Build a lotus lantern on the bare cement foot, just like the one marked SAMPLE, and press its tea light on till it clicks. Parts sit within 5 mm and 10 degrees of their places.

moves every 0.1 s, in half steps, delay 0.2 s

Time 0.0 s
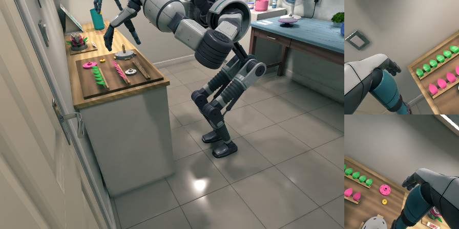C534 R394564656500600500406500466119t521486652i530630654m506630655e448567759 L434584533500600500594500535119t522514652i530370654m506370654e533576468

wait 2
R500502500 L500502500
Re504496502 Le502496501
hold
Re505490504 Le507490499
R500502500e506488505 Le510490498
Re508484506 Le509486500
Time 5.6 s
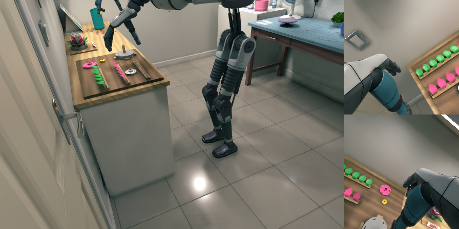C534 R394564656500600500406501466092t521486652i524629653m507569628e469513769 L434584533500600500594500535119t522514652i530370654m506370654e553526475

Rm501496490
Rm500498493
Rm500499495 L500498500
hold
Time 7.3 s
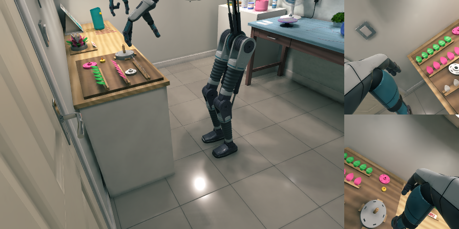C534 R407574678500600500406500466042t522513653i522595654m508554593e490513787 L465576528510599504593489534119t522514652i530370654m506370654e579518469

R543532570t500510500i501489500 L594472481503502488500
R543534572t500510500i500496500 L596472482503500488500
R542534569500500500500t500510500i500496500 L596474482504500487500
R542534569t500502500i500499500 L592474481504500487500
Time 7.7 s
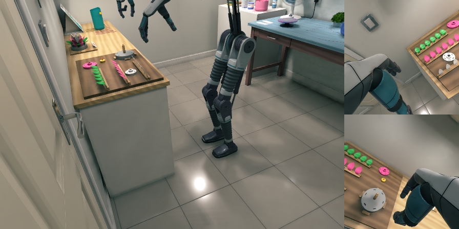C534 R416581692500600500406500466023t521525653i523583655m508554593e506511796 L485571525517598506592482534119t522514652i530370654m506370654e598514468

R542534569t500504499i501491499m500500498 L587476482503500488500
R540532569t499500500i500499500m500501500 L574480485504500491500
R537530565t500504500m500500501 L562484488504500491500
R533526556m500500501e561488517 L544488493
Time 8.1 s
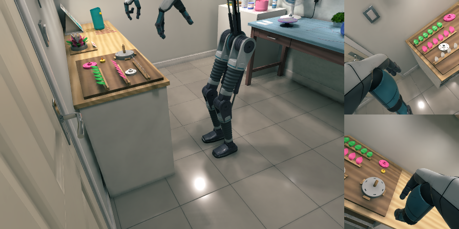C534 R425588707500600500406500466015t521531653i523578654m508554592e522507802 L503566521524597509591475533119t522514652i530370654m506370654e616510470

R525522544t501506499i501494499m500500499 L525492494501500494500
R516516530t501514497i502485496m500499496 L511496496
R512512521t500499500i500501500m500499500
R505504509t499497501i499508502m500500501
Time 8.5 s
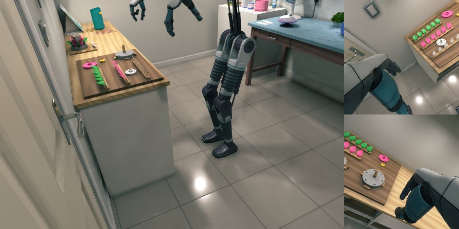C534 R431593716500600500406500466006t522538652i524574653m509554591e532505805 L510564520527596510590471533119t522514652i530370654m506370654e622509471

Rm500501502
R500500500
hold
hold
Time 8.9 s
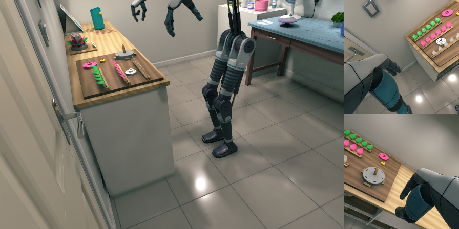C534 R431594718500600500406500466013t521535653i523581655m509555593e533504805 L510564520528596510590471533119t522514652i530370654m506370654e622509471

hold
R502500496496502498500
R502498492493504496500
R503498488489506495500
R505498485486510493500
R507498481482512491500
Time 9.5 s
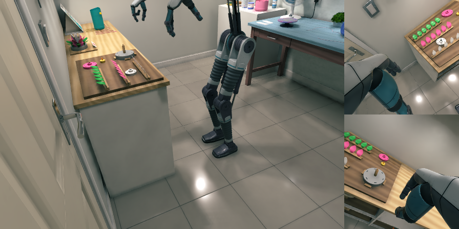C534 R432593716502600495405501469013t521535653i523582655m509555593e533504805 L510564520528596510590471533119t522514652i530370654m506370654e622509471

R506496478479514488500
R508494475476516486500
R508492470470518483500
R507488468467522481500
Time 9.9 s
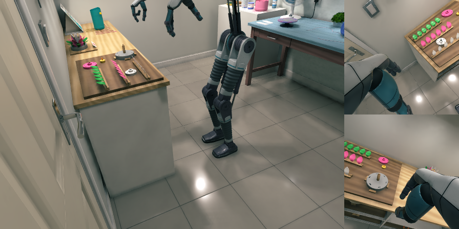C534 R433592711509598481403505478013t521535653i523582655m509555593e533505805 L510564520528596510590471533119t522514652i530370654m506370654e622509471

R505484467465524481500
R503480466463528480500
R500478464460530476500
R497472465458532473500
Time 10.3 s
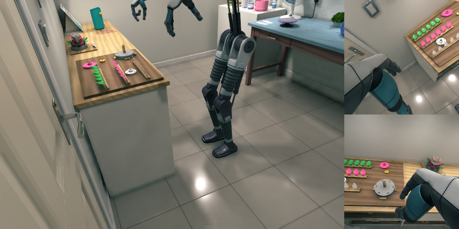C534 R435589703516588455401515493013t521535653i523582655m509555593e533505805 L510564520528596510590471533119t522514652i530370654m506370654e622509471

R493468465454534471500
R487462467452536470500
R484458470450538466500
R478454476449542464500
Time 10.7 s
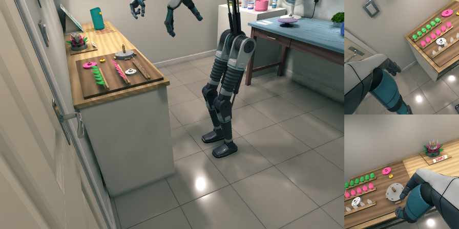C534 R434581694518565426407535509013t521535653i523582655m509555593e533505805 L510564520528596510590471533119t522514652i530370654m506370654e622509471

R472454480448544461500
R465452485446544460500
R459450493444546459500
R454450502443548457500
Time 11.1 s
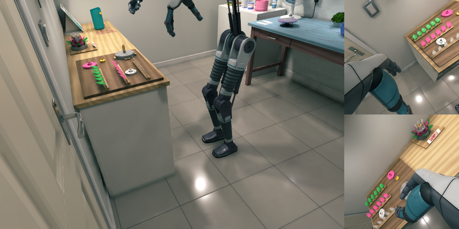C534 R427570689504529404425564517013t521535653i523582655m509555593e532505805 L510564520528596510590471533119t522514652i530370654m506370654e622509471

R450454511442548454500
R446456518441548453500
R442460527441550453500
R438464536439552452500
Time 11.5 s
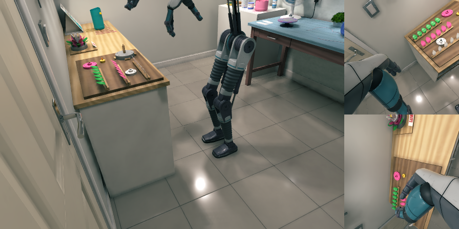C534 R415558690473492404455589505013t521535653i523582655m509555593e532506805 L510564520528596510590471533119t522514652i530370654m506370654e622509471

R436470544437552451500
R437478551435552450500
R441486558435552450500
R443494561436552449500
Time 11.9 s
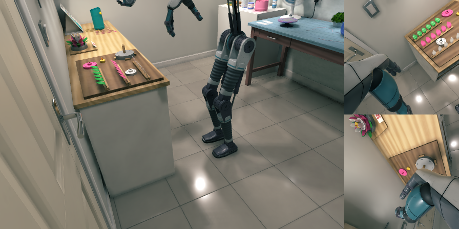C534 R400551701434471431485595473013t521535653i523582655m509555593e531507804 L510564520528596510590471533119t522514652i530370654m506370654e622509471

R451504563436552449500
R458514564435550450500
R464522565435550450500
R470528561437550451500e497502501
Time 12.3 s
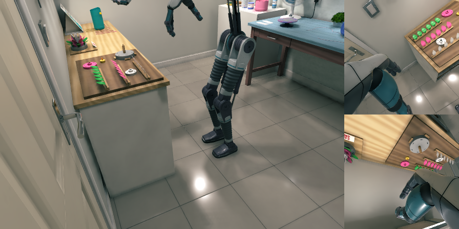C534 R389552716406479475500576434013t521535653i523582655m509555593e530506804 L510564520528596510590471533119t522514652i530370654m506370654e622509471

R479536557437548451500
R487538549438548454500
R495544547441548453500
R501544538442546454500
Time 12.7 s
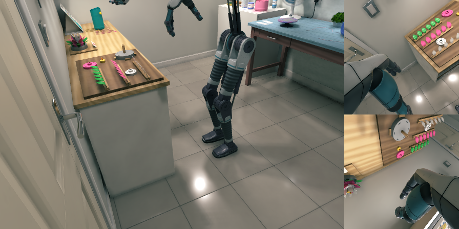C534 R384560729401511513492539408013t521535653i523582655m509555593e529507804 L510564520528596510590471533119t522514652i530370654m506370654e622509471

R507544532443544457500
R512542526447542458500e495510497
R514540520449542459500
R515536514450544460500
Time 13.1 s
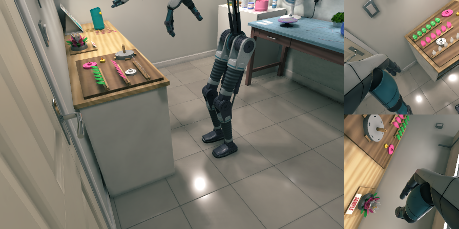C534 R386571737419549530468506405013t521535653i523582655m509555593e528507804 L510564520528596510590471533119t522514652i530370654m506370654e622509471

R515528510454544462500
R518526504458542464500
R520522501459540465500
R520518496461540465500e490510497
